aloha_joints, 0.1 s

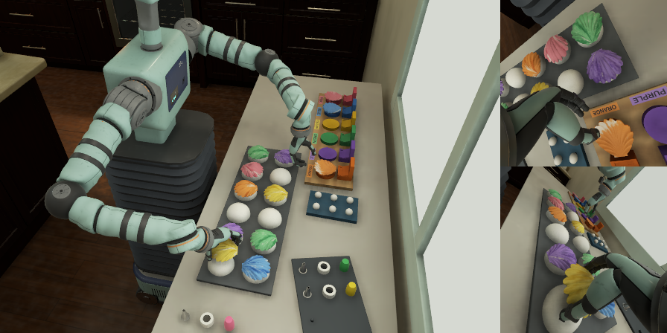R joints -19 75 8 103 129 -61 -43, 343 -439 922, 5 11 -99, 67 73 12, 71, tips 13 -4 104, 18 79 105, 4 81 105. L joints 82 15 -70 65 104 -97 -62, 537 -29 949, 63 19 -76, 67 36 65, 34, tips 13 -16 104, 18 -62 105, 3 -62 105. Torso joints 301. Base. Camera 559 -1072 1811, -16 73 -66, 98 21 -1
[1.423, 0.264, -1.227, 1.129, 1.807, -1.692, -1.086, 0.42, 0.013, -0.016, 0.104, 0.018, -0.062, 0.105, 0.003, -0.062, 0.105, -0.331, 1.314, 0.142, 1.799, 2.253, -1.059, -0.742, 0.88, 0.013, -0.004, 0.104, 0.018, 0.079, 0.105, 0.004, 0.081, 0.105, 0.301, 0.000, 0.000, 0.000]

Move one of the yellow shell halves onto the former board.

[1.385, 0.391, -1.127, 1.291, 1.912, -1.644, -0.986, 0.42, 0.013, -0.016, 0.104, 0.018, -0.062, 0.105, 0.003, -0.063, 0.105, -0.250, 1.351, 0.076, 1.856, 2.331, -1.040, -0.571, 0.70, 0.013, 0.001, 0.105, 0.018, 0.074, 0.105, 0.004, 0.079, 0.105, 0.301, 0.000, 0.000, 0.000]
